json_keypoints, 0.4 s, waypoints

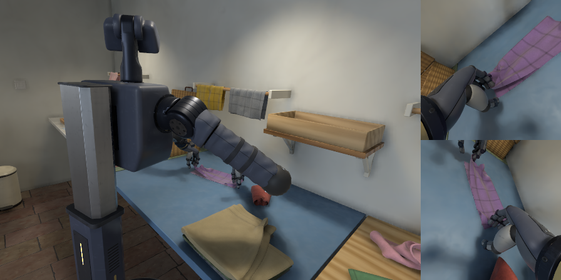R 494 -219 37, 0 0 -100, 72 69 0, 42, tips 15 18 124, 21 75 125, 4 76 125, -13 76 122, -28 78 109. L 517 73 51, 3 0 -100, -98 18 -3, 30, tips 15 -24 124, 21 -69 126, 4 -69 125, -13 -70 122, -28 -72 110. Base. Camera -486 -649 556, 82 50 -27, 53 -84 5
{"right": {"points": [494.4, -219.0, 156.6, 471.5, -240.7, 36.7, 516.3, -197.7, 36.5], "thumb": [15.4, 18.4, 124.0], "index": [20.9, 75.3, 125.0], "middle": [4.0, 75.8, 125.2], "ring": [-12.6, 75.6, 121.8], "little": [-27.9, 77.9, 109.2]}, "left": {"points": [513.3, 72.4, 170.5, 492.3, 77.1, 49.8, 541.6, 68.2, 51.3], "thumb": [15.4, -24.3, 124.2], "index": [20.7, -69.5, 125.7], "middle": [4.0, -69.5, 125.4], "ring": [-12.7, -69.7, 122.0], "little": [-28.1, -72.0, 109.6]}, "base": [0.0, 0.0, 0.000]}

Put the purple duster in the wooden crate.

{"right": {"points": [494.6, -219.1, 158.4, 471.4, -240.8, 38.5, 516.5, -197.6, 38.2], "thumb": [15.5, 17.4, 124.2], "index": [20.8, 75.7, 125.0], "middle": [4.2, 76.3, 125.8], "little": [-27.8, 78.1, 109.2]}, "left": {"points": [513.8, 72.3, 172.8, 492.7, 77.0, 52.1, 542.0, 68.2, 53.5], "thumb": [15.1, -23.6, 124.8], "index": [20.6, -69.6, 125.8], "middle": [4.2, -69.8, 125.1], "ring": [-12.8, -69.8, 122.0], "little": [-28.0, -72.1, 109.6]}, "base": [0.1, 0.0, 0.000]}
